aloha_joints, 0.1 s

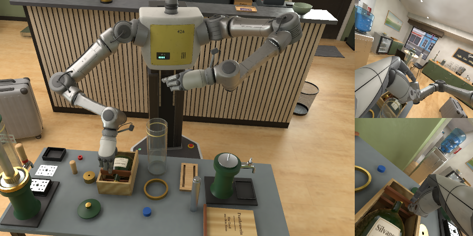R joints 27 56 -53 115 11 -72 77, 611 -317 103, 9 -8 -99, 98 -19 10, 0, tips 17 39 134, 18 57 136, 7 48 68, -11 46 60. L joints 100 57 -106 111 28 32 130, 510 -61 486, -65 -63 -43, -64 76 -13, 14, tips 15 -29 134, 16 -72 136, 7 -47 80, -11 -43 71. Torso joints 735. Base. Camera 1459 -176 1046, -78 13 -62, 13 99 4
[1.754, 0.999, -1.858, 1.929, 0.484, 0.552, 2.262, 0.14, 0.015, -0.029, 0.134, 0.016, -0.072, 0.136, 0.007, -0.047, 0.080, -0.011, -0.043, 0.071, 0.466, 0.986, -0.927, 2.009, 0.195, -1.265, 1.336, 0.00, 0.017, 0.039, 0.134, 0.018, 0.057, 0.136, 0.007, 0.048, 0.068, -0.011, 0.046, 0.060, 0.735, 0.000, 0.000, 0.000]

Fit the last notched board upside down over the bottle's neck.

[1.754, 0.998, -1.858, 1.928, 0.484, 0.553, 2.262, 0.14, 0.015, -0.029, 0.134, 0.016, -0.072, 0.136, 0.007, -0.047, 0.080, -0.011, -0.043, 0.071, 0.484, 0.975, -0.932, 1.970, 0.260, -1.257, 1.306, 0.00, 0.022, 0.061, 0.126, 0.022, 0.036, 0.127, 0.007, 0.048, 0.068, -0.011, 0.046, 0.060, 0.735, 0.000, 0.000, 0.000]
